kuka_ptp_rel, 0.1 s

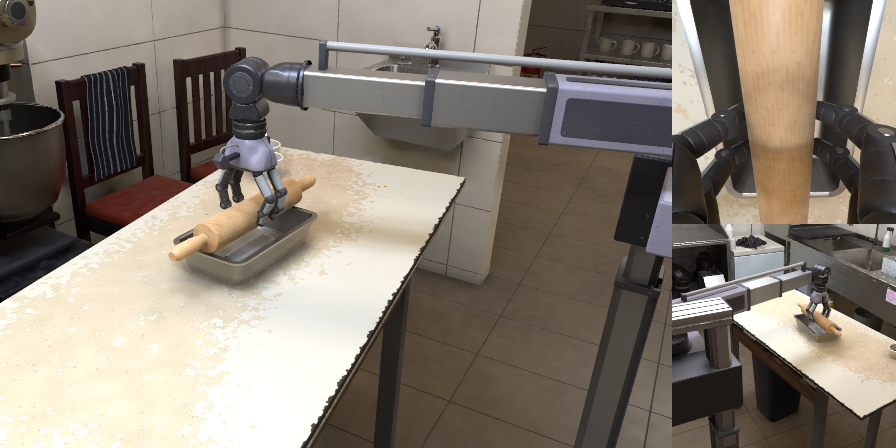R joints 74 161 181 0 -90 18, 276 -790 869, -1 0 -100, -3 -100 0, 49, tips 18 -34 146, 18 30 146, -18 30 146, -18 -35 146. Torso joints 785. Camera 1195 -129 1380, -80 -42 -43, -48 88 4

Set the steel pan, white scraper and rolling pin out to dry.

GRIP(34.4)
SET_thumb({thumb_x 0.0, thumb_y -12.7, thumb_z 4.2})
SET_index({index_x 0.0, index_y 18.4, index_z 7.9})
SET_middle({middle_x 0.0, middle_y 18.0, middle_z 8.0})
SET_ring({ring_x 0.0, ring_y -19.1, ring_z 7.4})
